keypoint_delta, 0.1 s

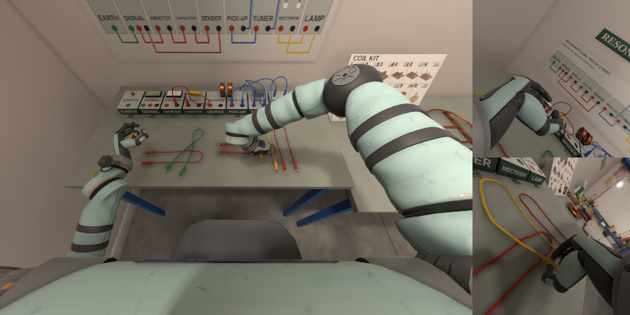R 98 558 336, 0 100 1, 99 0 14, 0, tips 14 30 89, 16 47 91, 6 38 52. L -290 377 328, 65 0 76, 76 0 -65, 11, tips 15 -23 90, 14 -57 91, 5 -37 62. Base. Head 0 55. Camera 576, 0 87 50, 100 0 0

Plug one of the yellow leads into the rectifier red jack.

R506463502493500502493501503t504519488i505481485m500500500 L500500500504500497497500503t500500500i499499500m500500499 B500500500 E500499
